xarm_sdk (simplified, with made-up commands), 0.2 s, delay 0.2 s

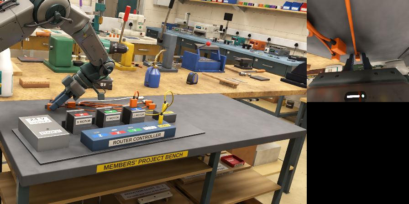R 478 202 17, -66 20 -72, -29 -96 0, 24. Base. Camera 110 -858 398, 58 77 -28, 82 -56 15
arm.set_servo_cartesian([478.2, 202.4, 16.6, 179.9, 43.6, -17.0])
arm.set_gripper_position(183)
base.move(0.0, 0.0, 0.0)

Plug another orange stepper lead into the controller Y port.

arm.set_servo_cartesian([478.2, 202.3, 16.3, 179.9, 43.6, -16.9])
arm.set_gripper_position(0)
base.move(0.1, 0.0, 0.0)
